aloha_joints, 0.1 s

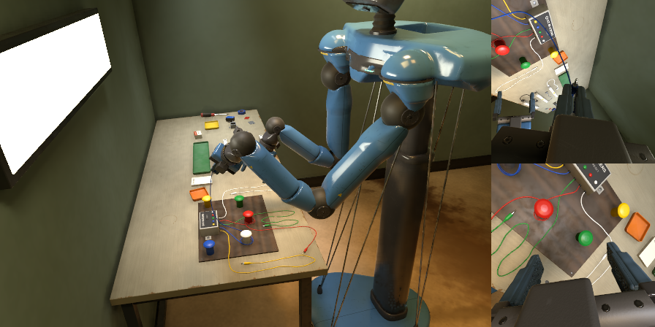R joints 4 -9 141 0 -107 -57, 418 -241 947, 43 -3 -90, 71 -60 36, 94. L joints -10 32 110 40 -104 93, 592 -21 1119, 31 -70 -65, 73 -26 63, 7. Torso joints 662. Base. Camera 695 1098 1706, -16 -87 -46, -97 22 -7
[-0.181, 0.559, 1.914, 0.705, -1.817, 1.616, 0.08, 0.074, -0.150, 2.462, -0.003, -1.864, -0.990, 1.00, 0.662, 0.000, 0.000, 0.000]

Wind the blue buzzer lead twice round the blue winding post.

[-0.272, 0.581, 1.936, 0.684, -1.806, 1.686, 0.00, 0.073, -0.150, 2.462, -0.002, -1.864, -0.990, 1.00, 0.662, 0.000, 0.000, 0.000]
